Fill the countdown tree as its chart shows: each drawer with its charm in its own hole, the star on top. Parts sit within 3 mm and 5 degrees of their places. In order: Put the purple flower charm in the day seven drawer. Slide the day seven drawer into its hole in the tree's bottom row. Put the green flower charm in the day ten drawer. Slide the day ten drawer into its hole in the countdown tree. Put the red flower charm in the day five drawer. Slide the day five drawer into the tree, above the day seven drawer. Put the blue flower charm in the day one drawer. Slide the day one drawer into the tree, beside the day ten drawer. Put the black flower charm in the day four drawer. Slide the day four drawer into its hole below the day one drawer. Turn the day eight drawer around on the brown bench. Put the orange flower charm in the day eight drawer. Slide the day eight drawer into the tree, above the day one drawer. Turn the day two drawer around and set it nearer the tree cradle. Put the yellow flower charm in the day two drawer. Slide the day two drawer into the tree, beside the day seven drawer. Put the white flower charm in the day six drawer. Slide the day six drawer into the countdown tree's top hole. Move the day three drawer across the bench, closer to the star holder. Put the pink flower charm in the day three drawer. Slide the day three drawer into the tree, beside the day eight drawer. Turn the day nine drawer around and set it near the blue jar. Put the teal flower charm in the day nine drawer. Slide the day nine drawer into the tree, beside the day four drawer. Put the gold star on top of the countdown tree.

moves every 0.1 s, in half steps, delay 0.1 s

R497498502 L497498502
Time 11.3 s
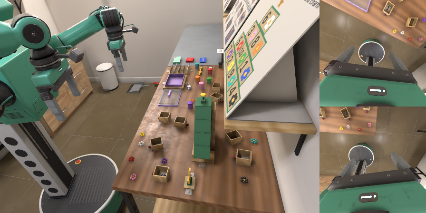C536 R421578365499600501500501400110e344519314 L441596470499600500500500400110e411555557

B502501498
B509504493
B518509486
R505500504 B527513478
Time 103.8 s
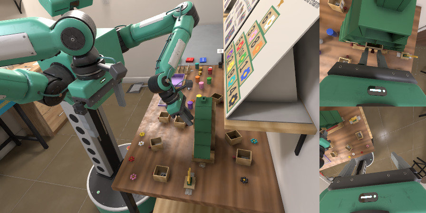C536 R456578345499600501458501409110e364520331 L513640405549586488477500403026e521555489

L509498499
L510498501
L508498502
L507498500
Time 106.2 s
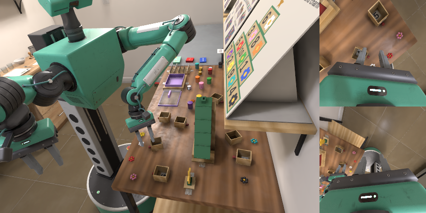C536 R414599329500600501410501457041e321545335 L461656394511595472407500464039e515564472

L411528485511550502500
L432520492508540502500
R499498503 L460512498506528501500
L481506501503516501500
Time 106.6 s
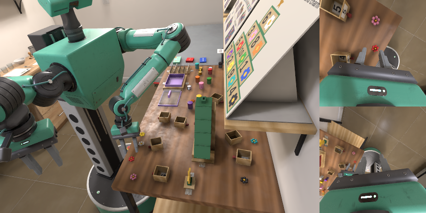C536 R413599328500600501410500457041e320545335 L443662391501597478400500498039e507569460

L491502501
L497500502500502500500
hold
hold
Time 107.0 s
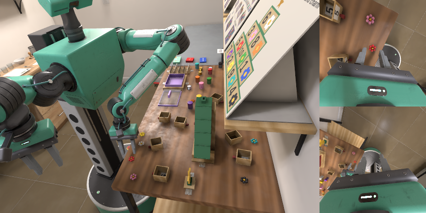C536 R413599328500600501410500457041e320545335 L442662391499598478400500504039e506570458

hold
hold
R499496506
hold
R499496506
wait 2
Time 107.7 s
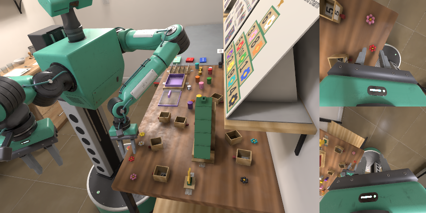C536 R413599329500600501410500457041e320545335 L442662391499598478400500503039e506570458

hold
Le508524504
L498498501e514554510
Re501508497 Le517572515
Le514576517
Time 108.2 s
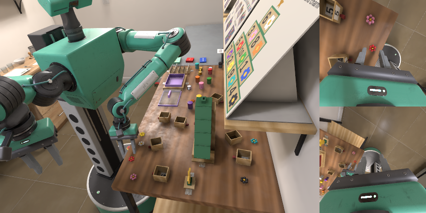C536 R413599329500600501410500457041e320545335 L442662390499598478400500504039e507575459

Le511574517
L497498502e504574514
Le500548507
hold
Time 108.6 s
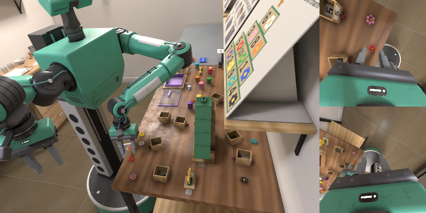C536 R413599329500600501410500457041e320545335 L442662391499598479400500503039e510591463

L499500503
hold
hold
L499510503
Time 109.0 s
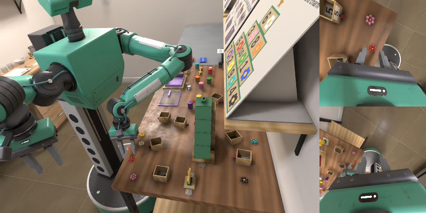C536 R413599329500600501410500457041e320545335 L442662391499598479400500503039e510593464

L499522503
L500536500
L500542500501500502500
L499536503
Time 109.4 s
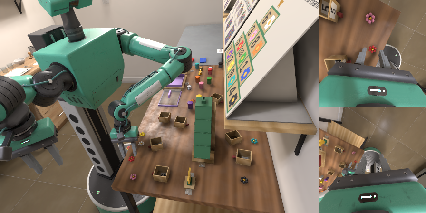C536 R413599329500600501410500457041e320545335 L442667390500598479400500503039e510596464

L499524503
hold
hold
L499500503499500498461
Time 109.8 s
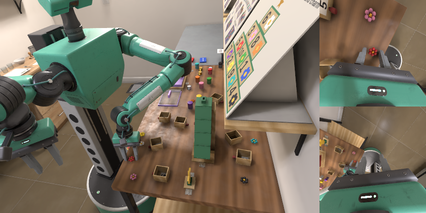C536 R413599329500600501410500457041e320545335 L442673390499598479400499503039e509600464

hold
hold
hold
L501496502
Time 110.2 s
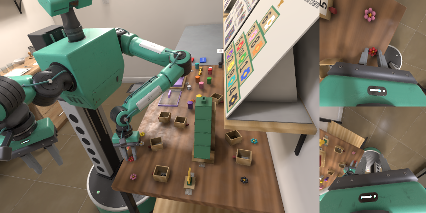C536 R413599329500600501410500457041e320545335 L442673390499598479400500503027e509600464

L499486503
L500472500
L513464487500506500500
L529462471500510500500
